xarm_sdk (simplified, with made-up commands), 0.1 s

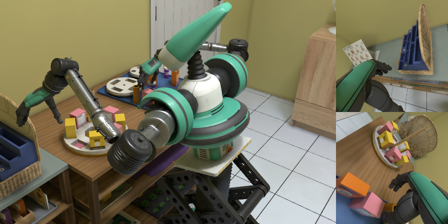R 506 -216 896, 32 -3 -95, 10 100 0, 57, tips 15 11 124, 24 82 125, 6 83 126, -9 40 66, -21 39 59. L 359 490 1088, -1 0 -100, -81 -59 1, 96, tips 15 12 123, 21 -106 124, 4 -106 125, -13 -107 122, -28 -104 102. Base. Camera -585 1079 1753, 51 -69 -52, -80 -60 2
right.set_servo_cartesian([506.0, -216.1, 895.7, 179.9, 19.1, 174.4])
right.set_gripper_position(502)
right.move_thumb(15.2, 11.1, 124.5)
right.move_index(23.7, 82.5, 125.4)
right.move_middle(6.5, 83.1, 125.7)
right.move_ring(-9.4, 40.0, 65.9)
right.move_little(-21.3, 39.0, 59.4)
left.set_servo_cartesian([359.2, 490.0, 1087.7, 179.5, 0.4, -54.1])
left.set_gripper_position(850)
left.move_thumb(15.1, 12.0, 123.1)
left.move_index(21.1, -105.7, 124.2)
left.move_middle(4.0, -106.2, 125.3)
left.move_ring(-12.5, -106.9, 121.5)
left.move_little(-28.1, -104.4, 102.2)
base.move(0.0, 0.0, 0.0)

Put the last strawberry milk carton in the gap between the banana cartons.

right.set_servo_cartesian([502.9, -230.8, 875.4, 180.2, 19.9, 175.6])
right.set_gripper_position(503)
right.move_thumb(15.3, 11.2, 124.4)
right.move_index(23.7, 83.3, 125.4)
right.move_middle(6.4, 83.3, 125.8)
right.move_ring(-9.5, 39.7, 65.2)
right.move_little(-21.1, 39.0, 59.0)
left.set_servo_cartesian([359.4, 490.3, 1087.5, 179.5, 0.4, -54.1])
base.move(0.2, 0.0, 0.0)
